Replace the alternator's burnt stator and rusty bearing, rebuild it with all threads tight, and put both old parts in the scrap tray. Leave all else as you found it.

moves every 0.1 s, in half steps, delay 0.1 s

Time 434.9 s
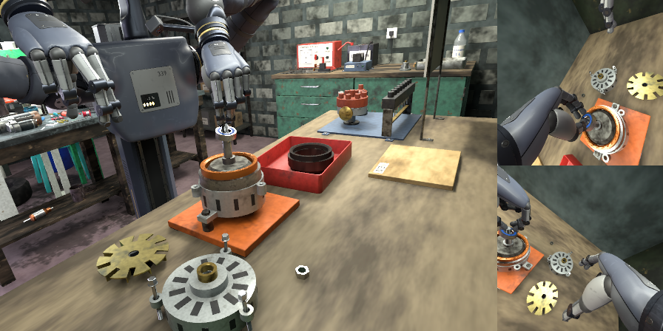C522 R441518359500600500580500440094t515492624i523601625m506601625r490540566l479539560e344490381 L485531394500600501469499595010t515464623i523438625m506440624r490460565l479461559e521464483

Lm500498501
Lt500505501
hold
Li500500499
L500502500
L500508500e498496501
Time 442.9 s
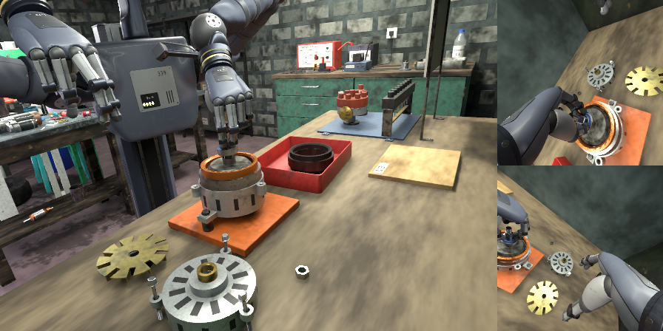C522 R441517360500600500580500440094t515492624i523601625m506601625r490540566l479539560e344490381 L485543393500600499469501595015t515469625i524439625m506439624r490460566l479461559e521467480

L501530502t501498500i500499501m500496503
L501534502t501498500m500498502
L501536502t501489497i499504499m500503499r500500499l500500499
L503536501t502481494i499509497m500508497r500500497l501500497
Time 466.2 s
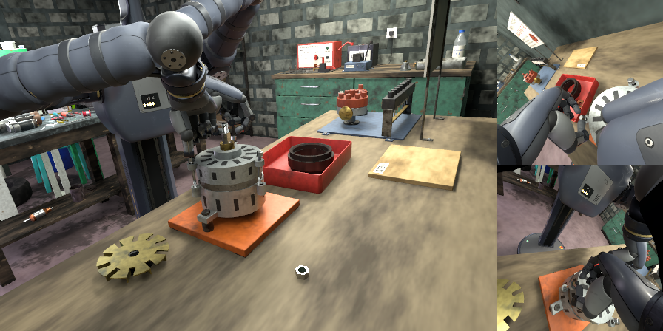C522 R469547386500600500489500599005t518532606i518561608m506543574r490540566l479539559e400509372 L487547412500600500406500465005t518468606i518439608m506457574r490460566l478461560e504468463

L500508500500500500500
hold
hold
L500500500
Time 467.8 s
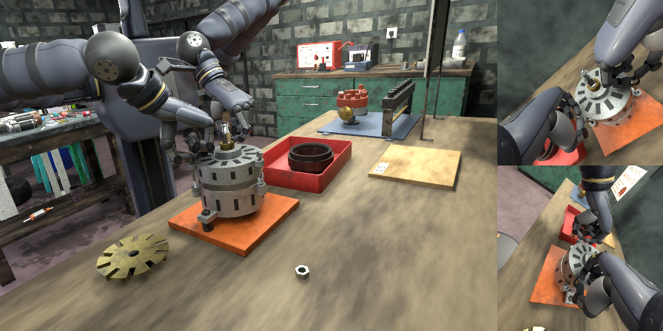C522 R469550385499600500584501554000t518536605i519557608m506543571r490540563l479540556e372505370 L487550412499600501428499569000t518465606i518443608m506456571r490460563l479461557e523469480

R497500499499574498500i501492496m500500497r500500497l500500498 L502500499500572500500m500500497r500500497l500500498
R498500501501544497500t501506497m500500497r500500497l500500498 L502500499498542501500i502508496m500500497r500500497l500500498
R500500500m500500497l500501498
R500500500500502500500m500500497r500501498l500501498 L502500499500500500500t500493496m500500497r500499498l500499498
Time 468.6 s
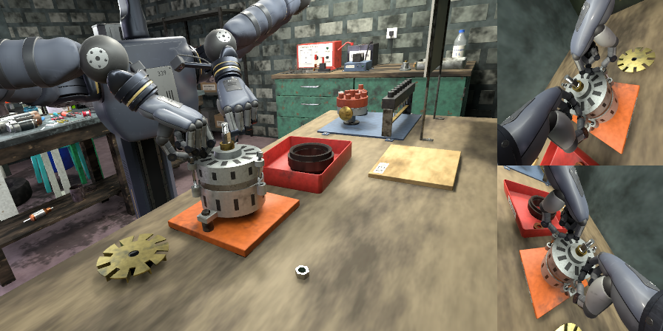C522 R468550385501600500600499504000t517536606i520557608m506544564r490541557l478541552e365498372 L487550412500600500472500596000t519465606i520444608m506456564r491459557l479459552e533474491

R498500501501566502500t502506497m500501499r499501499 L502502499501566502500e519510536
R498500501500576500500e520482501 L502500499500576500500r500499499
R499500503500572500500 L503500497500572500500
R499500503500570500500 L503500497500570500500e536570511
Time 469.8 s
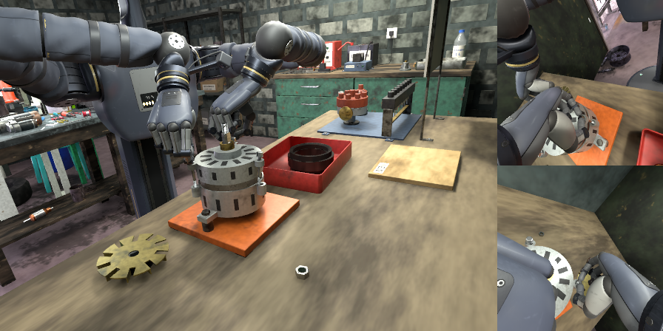C522 R467550386501600499501499400000t517536605i520556608m506545562r490542556l478542551e396487375 L487550411500600500597500526000t520465606i519444608m506455563r490458556l478458551e542511486

hold
Rr500501500 Lt498492496r500499500
Rt501503499i500497498 L501500497t499496498i501503498
Rt500499500i500501500r500499500 L502500499t500501500i500499500r500501500
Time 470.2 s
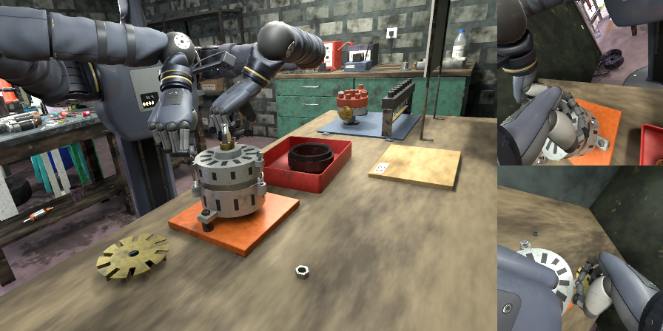C522 R467550386500600499497499400000t517536605i520556608m506545562r490542556l478542551e397487376 L487550411500600500598500521000t520465606i519444608m506455563r490458556l478458551e541511485

R504502499503470501500t500498500i500502500r500499500 L502502499500470500500t500502500i500498500r500501500e511486524
R504502499503428501500t500497501i500503500e431504487 L503502501500428500500t500504501i499497500
R498500501500408500500t500497501i500503500 L501498504500408500500t500504500e523458564
R497498499500412500500t500498500 L499498503500412500500t500501500e511444549
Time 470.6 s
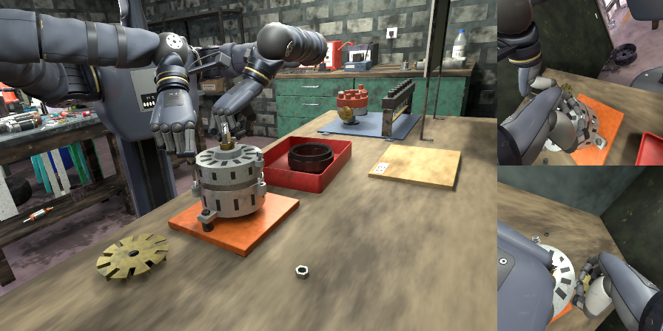C522 R468550386500600500522500403003t517534606i519558608m506545562r490542556l478542551e391487374 L487550411500600501589500545003t519467606i518442608m506455563r490458556l478458551e544508490

R499500498500416500500i499503500m500499502r500500501l500499501 L498500501500418500500i500499500
R501502497500420500500t500501500i499502500m500499505r500498503l500500503 L501500502500420500500m500500501
R501500497500422500500m500500506r500499506l501498505e436520500 L501498502500422500500t499499500i500498500m500501505r500502503l500501504e491446505
R502498499501422497500t501500501m500500506r500499504l500499503e446510503 L501498502500422500500t499500500m500500506r500501506l500501503e482444492
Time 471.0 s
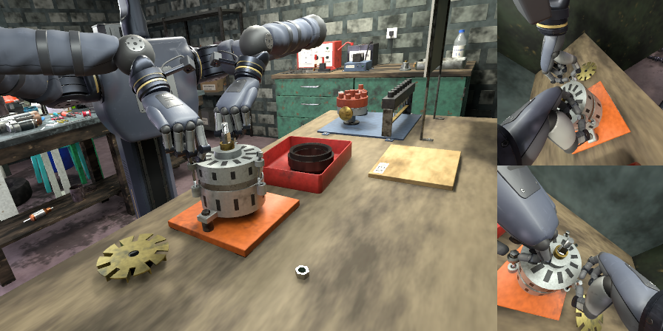C522 R468550385499600500576500435006t517532606i519562608m506544565r490541558l478541553e374492372 L487550412500600501545499589005t519468606i518440608m506455563r490458556l478458551e545497498

R500498500501422497500m500500506l501498503 L499498503500422500500t499500500m500500506r500501505l501502506
R499500498502422499500m500499505r500500502l501499503 L498500501500422500500t499500500m500500506
R503500497500422500500 L500500500500420500500m500501504r500500502l500500503e470470453
R503502497500422500500r500500502e509544490 L500500500500420500500m500500503r500500502l500500502
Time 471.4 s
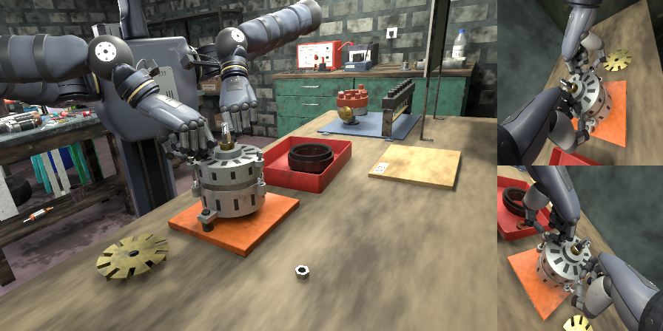C522 R468550386500600500599500489006t518532607i518562608m506544573r490540562l479539557e366496372 L487550412500600500488500599005t518468606i518438608m506456571r490460562l479461557e541487494

R503500501500420500500m500500501r500500502l500500501 L500500500500420500500m500500502r500500502
R501502502500412500500r500500502l500500501 L498500501502412499500r500500502e446474428
R503500501500404500500 L498500501502404499500r500500502
R503500501500396500500 L496502501500396500500e434486424
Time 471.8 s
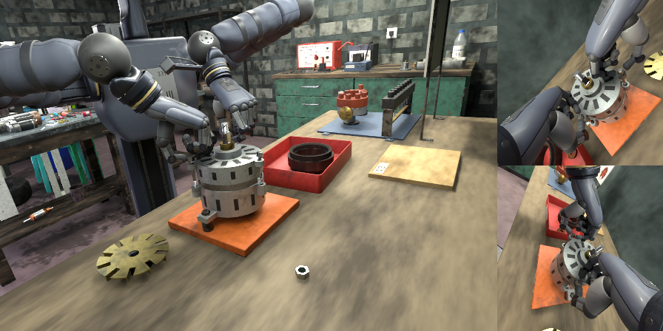C522 R468550385499600500588501548006t518532607i518562608m506543574r490540565l479539559e370504370 L487550413500600500432500574005t518468606i518438608m506457574r490460564l479461559e531481481

R503500501500392500500 L496502501500392500500
R501500504500392500500 L497500503502392499500e435496438
R501500504500392500500 L496502501503392501500e429478451
R501500504500416500500t500505500i500495500 L496500501503416501500t500495500i501505500e438470469
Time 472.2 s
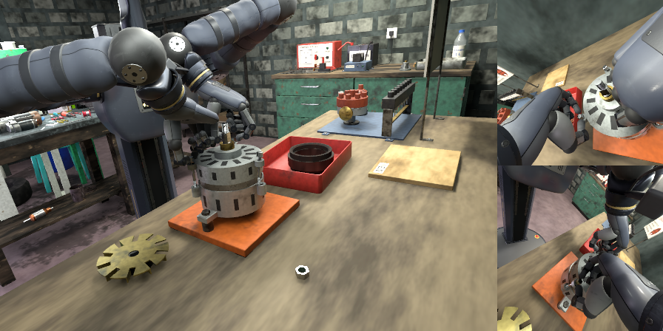C522 R469550386500600500527500596006t518532607i518562608m506543574r490540566l479539559e389509370 L487550413500600500400500503005t518468606i518438608m506457574r490460566l479461559e518480466

R501500502498460501500 L498498501500460500500
R498500501498514501500i500494500 L498498501500514500500i500505500
R499500498498566501500i500499499e438498488 L500500500500568500500t500502500i500501499
R499500496498598501500t500499498i501497498 L502500499501598502500t500499498i500505497m500500499r500500499
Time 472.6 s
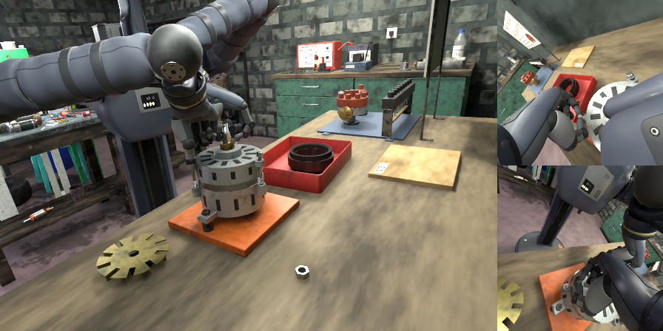C522 R469550386500600500496500600000t518536607i518558609m506543574r490540566l479539559e397510371 L487550413500600500404500472000t518464606i519442609m506457574r490460566l479461559e510475462

R497500497500608500500t501504496i502493496m500500497r500501498l500501498e397488492 L500500500501608502500t501494496i502508495m500500497r500500497l500500498e555486559
R499500496499610498500t501508494i502489494r500500497l501500497 L502500499498608501500t501490494i502512493l501500497
R497500497499608498500t501509495m500500497r500500497l501500497 L500498500498606501500t501492496m500500497r500500497
R497500497501600497500t501510496i502488494m500500497r500500497l501500498e429462511 L499498498500598500500t501490496i503512494m500500497r500500497l501499498e564516572
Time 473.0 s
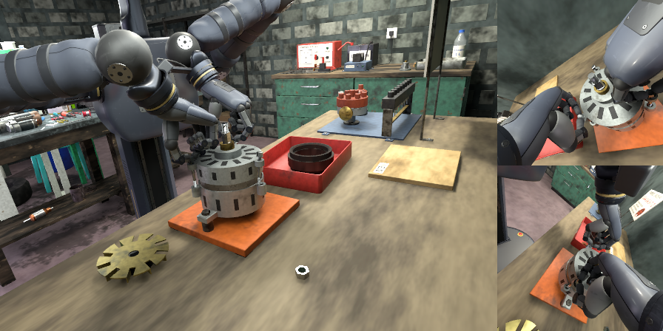C522 R469550386499600499567501575000t518536605i519557608m506544572r490541564l479539558e378507369 L487550413500600501412499547000t518464605i518443608m506456572r490460563l479461557e522473474

R497498499501590497500m500500497r500500497l500500498 L499498498500590500500m500500497r500500497l500500498
R496498501499584498500m500500497r500500497l500500498 L497500499498584501500m500500497r500500497l500500498e548526563
R496500501500580500500i497489493m500500497r500500497l500500498 L497500499498580501500t503490494m500500497r500500497l500500498
R496502501500578500500t502510494m500500497r500501497l500501498e501460508 L504500499500576500500t502490495i495507496m500500497l500499498e531518550
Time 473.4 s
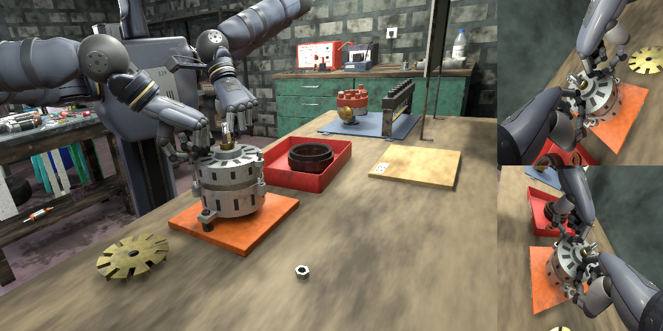C522 R468550385500600500599500514000t517536606i525555608m506544568r490540560l479539555e366499371 L487550412500600501463499593000t516462605i526448607m506456568r490460560l479460555e534478489

R499502503500578500500e513454508 L507502495501576502500t502490495m500500497r500499498l500499498
R499502503500576500500t504510494m500500497l500501498 L506502494501574502500i498506498m500500497
R499502503500572500500i497489492r500501499 L511504494501570502500t502490495i501508496m500499498l500499499
R501502502500572500500e551472505 L510504492501570502500t501489495r499499499l500499499e527568503
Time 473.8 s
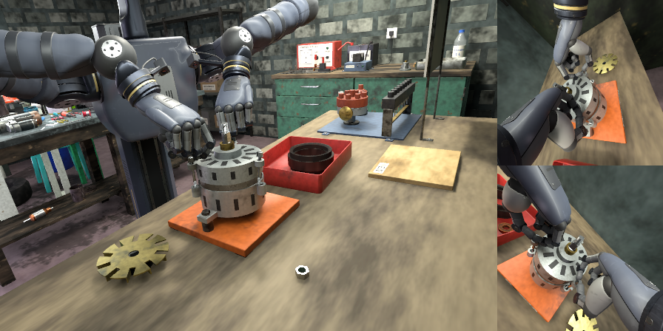C522 R468550385500600500590500457000t517537606i525556609m506544565r490541557l479540552e369491373 L486549413500600501521499598000t518461605i520450606m506456564r491459557l479459552e540483498

R500502500499578503500m500501499r499501499l500501499 L507504491500576500500e528604488
R500502500499582503500i502489493r499501499 L509504490501580502500t501488494i501508495r499499499e518618472
R501502502501586502500 L509504490501586502500r500498499e501612455
R501502502501596502500 L509504490501596502500i502509495e484586438
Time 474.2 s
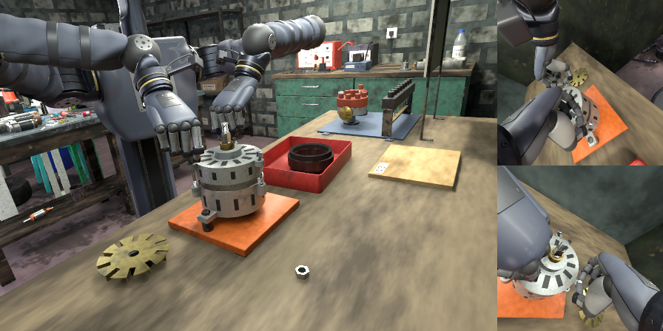C522 R467550386500600500552500415000t519536606i518557608m506544563r490542556l478542551e382485374 L486549413501600500570499571000t518461605i520451606m506455563r490458556l478458551e545502496

R501502502501588502500t501506497i501493496 L507504489501588502500t500489494i501508495r500499500e476548434
R503502501498548501500t500501499i500499499 L506504487501548502500t500495497i500501498m500500502r500502502l501501502
R502502499501496502500t500499500i500501500 L505504485503496501500t499503500i499492500m500501508r500502506l500501503
R501502497501444502500t500497500i500502500 L505504485504442501500t499507502i498488502m500500508l501502507
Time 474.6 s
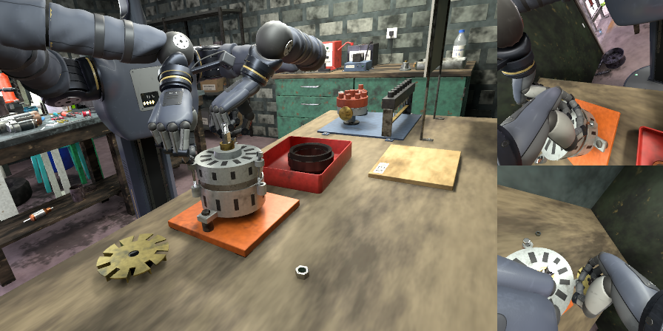C522 R467550386501600499498500400000t519537605i518557609m506545563r490542556l478542551e397482377 L486549413500600499598500522000t519460605i520450606m506455563r490458557l478459552e542513486

R501502496501410502500t500495501i499503500 L505502485503410501500t499509503i498488503m500500507r500501504l500501504e522468554
R500502494500406500500t500497500i500502499 L506500487501404502500t499506501i497489504m500500505r500500502e517448553
R502502495500412500500t500499500 L503502497503410501500t500502500i499495502r500500502l500500502e507444536
R502500499500416500500i500501499m500499504r500499502l500499501 L501500504503416501500i500501500r500500502
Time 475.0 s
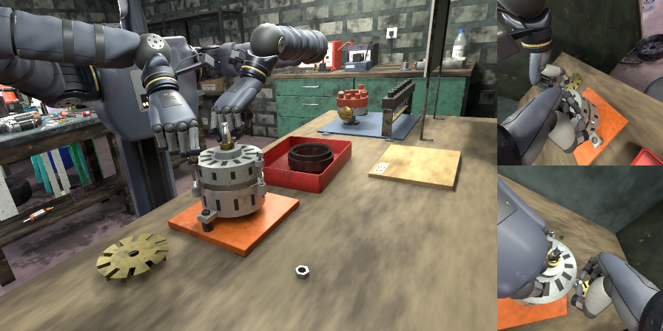C522 R468550385500600500550500413005t519533606i518561609m506545563r490542556l478542551e383485374 L487550411500600500572500569006t518468607i518437608m507456573r490459562l478460557e545507495

R500498500500418500500i500501500e434516498 L499498504501418502500t500499500r500500502e495452508
R499500498500420500500m500499504l500499501 L499498503500420500500r500500502l501500501e487446492
R501500497501422497500t499500501m500500505r500500502l501499505 L498500501500422500500
R501502497501426497500m500500506r500499506l501499505 L500502500500424500500
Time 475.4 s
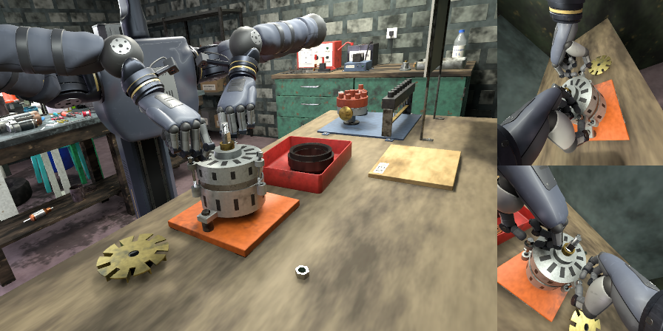C522 R468550386499600500591501459005t519533606i518562608m506543567r490541558l478541552e369489373 L487550412500600500519500598006t518468607i518438608m507456575r490459565l479461559e544496497

R503500497500426500500m500500505l501499503 L500500500500424500500e472472453
R504500499500422500500r500500504l500500502e502546489 L501498502500422500500
R503500501500420500500m500500502r500500502l500500502 L499500503500420500500
R500502500500414500500r500500502 L498500501502414499500
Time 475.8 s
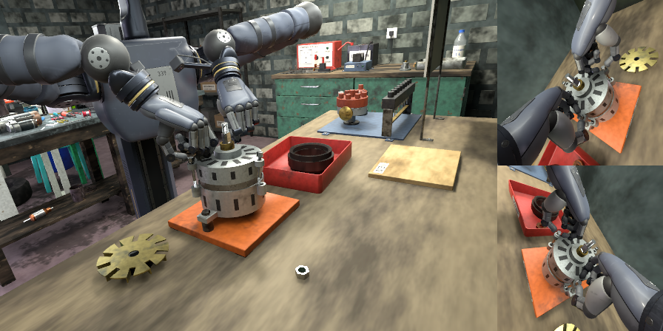C522 R469550385500600500599500515005t518533607i518562608m506543573r490540564l478539557e366497372 L487550413500600500462500593005t518468607i518438608m507456575r490459566l479461559e539490488

R500500500500406500500i500499500l501500502 L498500501502406499500e442478423
R503500501500398500500r500500501 L498500501502398499500
R503500503500392500500 L496502501502394499500e429478428
R504502505500390500500 L494502502503392501500e417454441
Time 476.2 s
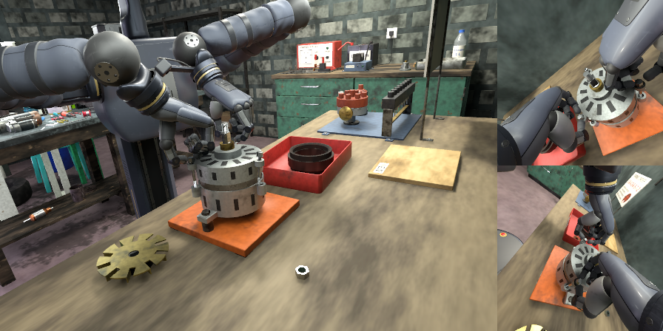C522 R469550385500600500567500575005t518533607i518562608m506543574r490540566l479539559e377506369 L487550413500600500411500546005t517468607i518438608m507456575r490459566l479461559e528486473

R501500504500392500500 L496500501502390499500e413444455
R499498504500408500500t500504500i501495500 L496498501500408500500t500496500i501505500e429458468
R501500502498450501500 L498498501500452500500
R500500500496504501500i501494500 L500498500500504500500i500503500
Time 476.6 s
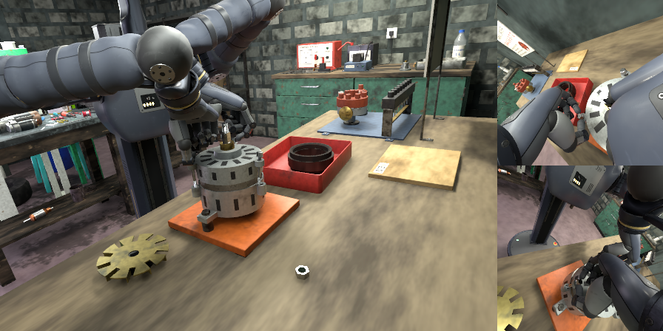C522 R469550386500600501495499600003t518534607i518560608m506543574r490540566l479539559e397508371 L486550413500600500404500471004t517467607i518439608m507456575r490459566l479461559e511476462

R499500498498558501500t500498499i500498499e445492490 L500500500500558500500t500498500i500499499
R499500496500594500500t500503497i500495496m500500498r500500499l500500499 L500500500500594500500t500499498i500504497m500500499
R496500495500608500500t501508495i501491494m500500497r500500497l500500497 L500500500500606500500t501495496i502509495m500500497r500500497l500500498e555486557
R499500496499610498500t501510495i502489493m500500497 L502500499501608502500t501492494i502513493
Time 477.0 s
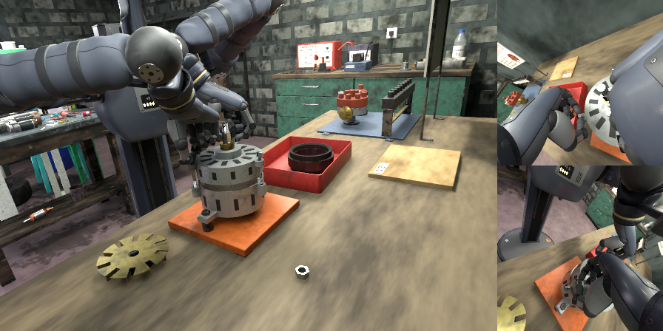C522 R469550386500600500528500596000t518535606i518558608m506543574r490540566l479539559e389507370 L487550413500600501400500504001t518464606i518440608m507456574r490459566l479461559e515474466

R499500496499608498500t501508496m500500497r500500497l501501497e410474505 L502500499499606503500i502512494m500500497r500500497l500500497e566504572
R497500497499602498500t501509495i503488493m500500497r500500497e429460511 L499500498498600501500t500491496m500500497r500500497
R497500499501590497500m500500497l501501498e450452514 L499500498498590501500m500500497l501499498
R497500499502580499500m500500497r500500497l500500498 L499500498500582500500m500500497r500500497l501499498
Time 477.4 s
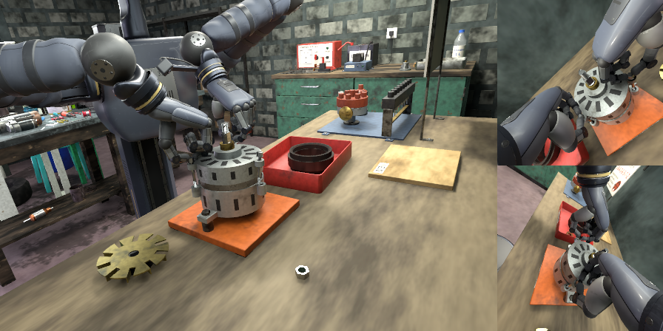C522 R469550385499600499588501547000t518537605i519557608m506543570r490540562l479540556e370501370 L487550413500600500433500574000t518463605i518442608m507456570r490459562l479461556e528475481

R496500501500576500500m500500497l500500498 L497500499500578500500i502512493m500500497l500499498
R496500501500576500500t501510495m500500497r500501497l500500498 L497500499500576500500m500500497r500499497l500500498e531518550
R496500501502576499500e510454511 L497500499501574502500e522510543
R497500503500576500500t502511495m500501498r500501498l500501498 L497500499500574500500m500500497r500499498l500499498
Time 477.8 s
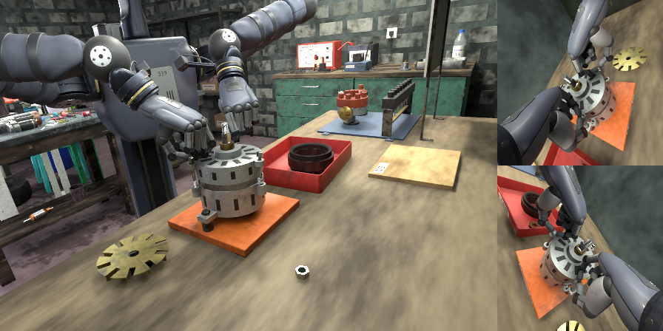C522 R468550385500600500600500490000t518536605i524556608m507543566r490541559l479541553e366492373 L487550412500600501487499599000t517463605i518442608m507456566r490459559l479459554e537480494

R499500503500574500500 L497500499498574501500
R499500503500574500500e549470506 L497500499498572501500e524556508
R499500503500576500500m500501499r500501499 L497500499500574500500t502491495m500499499r499499499l500499499e525586493
R499500503501580502500 L497502499500580500500e520608478
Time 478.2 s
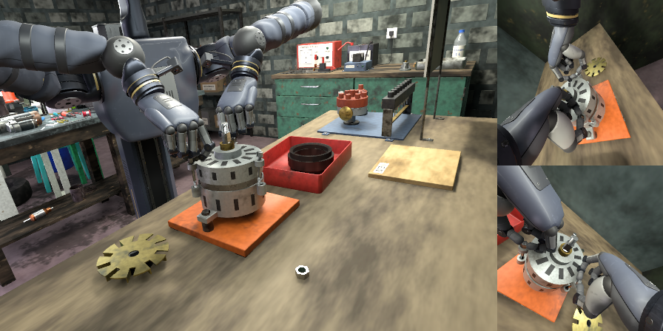C522 R468550385501600500579500439000t517536606i524555608m507544564r490541557l478541551e372485375 L487550412500600500540500591000t517464606i518443608m507456564r490458557l478459552e542488499

R501500502501584502500 L497502499500584500500e507616461
R501502502499594503500 L497502499502594499500e490598442
R501502502499598503500t504511494i497489493r499501500 L497502499503600501500
R501500502501568502500 L498502501501568502500
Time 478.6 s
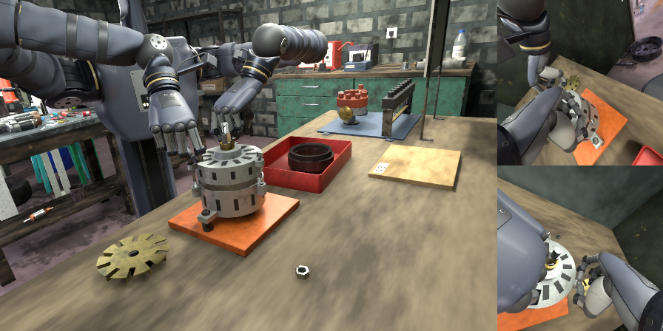C522 R467550386501600500527500404000t517536606i524555608m506545563r490542556l478542551e390478378 L487550411500600500587500550000t518464606i519444608m507455563r490457556l478458551e544510491

L498502501500526500500
hold
hold
R503502501t502507497i498493496 Lt500494497i501506496
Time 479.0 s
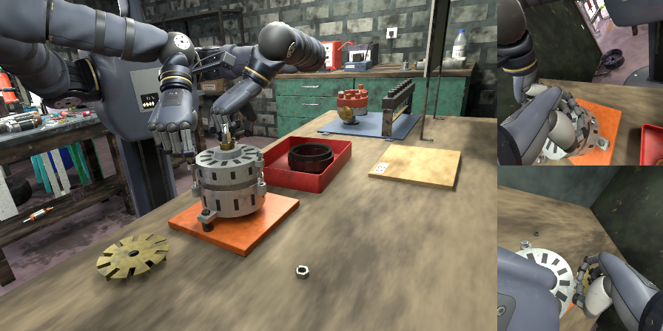C522 R467550386501600500497500400000t518536606i523555608m506545563r490543556l478542551e398478380 L487550411499600500598501521000t518464606i519444608m507455563r490457556l478458551e541514485

R505502502500492500500t500501500i500499500 L500502500502492499500t500499500i500501500
R504502501500454500500t500498500i501501500e466500493 L502502499502454499500t500501500i500499500
R502502499501416502500t500497500i501502500 L504502501500416500500t500503500i500497500
R499500498501408502500t500496501i501504500 L503500503500406500500t500504501i499496500e523452564
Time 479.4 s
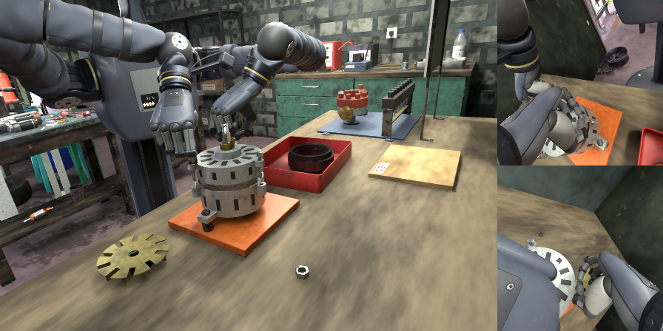C522 R468550386501600500512500401000t517535606i522556608m506545563r490543556l478542551e395478379 L487550411500600501594500535001t518465606i518443608m507455563r490457556l478458551e543513487

R499500498500412500500t500497500 L501498502500412500500t500503500
R499500498499416498500t500499500i498504500m500499505r500498503l500500503e419528487 L500498500500416500500t501500500i500499500
R499500498500418500500t500501500i496503500m500500506r501497504l500499503e428522494 L501500502500418500500t500499500i500499500m500500502r500501501l500501501
R500500500500418500500i497502500m500500506r500498506l501498506e442516498 L501500502500420500500m500501506r500501504e489448500
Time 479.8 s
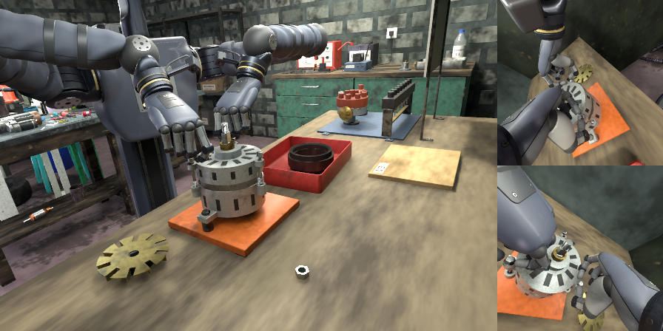C522 R468550386500600500571500429006t517532606i523560608m506545564r490542557l478541552e377483375 L487550412500600501551499586006t518468606i518439608m507455563r490457556l478458551e546503497

R502500499502422499500i498500500m500500505l500499503 L501500502500422500500l500502503
R501498497501426497500m500499505l500500503 L500498500500424500500t499500500m500500506r500501507l501502506
R501500497499428498500i498500499r500500502l500500502 L500500500500426500500m499500506l501501504e478470461
R503500497500426500500r500500502e495548487 L500500500500426500500r500501505l500500503
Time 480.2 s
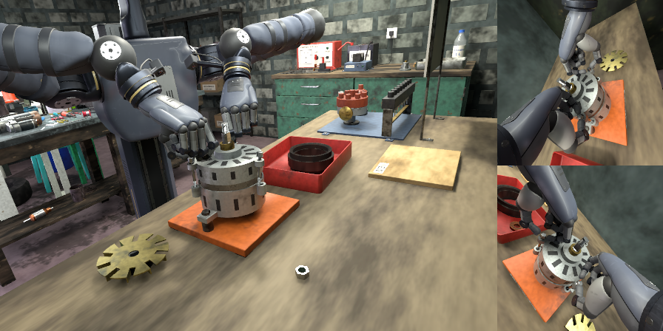C522 R468550386500600500598500481005t517533606i519561608m506544572r490540563l478540557e367488374 L487550412500600501495499600005t518467606i518439608m507456569r490459561l478460555e543494495

R504500499500424500500r500500502e508574480 L498498501500424500500r500500502l500500502
R503500501500420500500r500500502l501500501e522586479 L498500501500420500500m500500501
R500502500500410500500e547580483 L498500501502410499500
R503502501500398500500l501499501 L498500501502398499500l501500501
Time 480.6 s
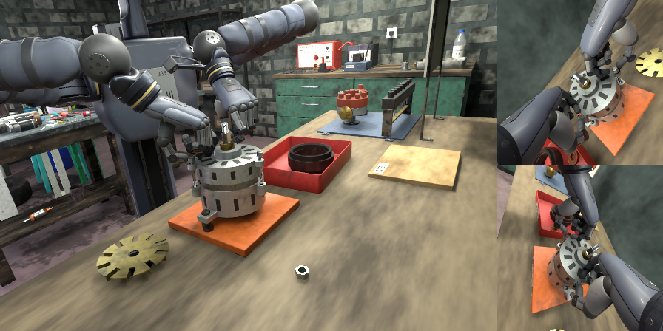C522 R469550385500600500593500537005t517533606i518562607m507544574r490540565l478540559e369502370 L487550412499600500441500581005t518467606i518438608m506456574r490460566l478460559e536488483

R503502501500392500500 L496500501502392499500e433490420
R503500503498390501500 L496502501502392499500e421462433
R501500504498390501500e601500510 L496502501502392499500e413444448
R499500504500396500500e595488517 L496498501502396499500e420452461
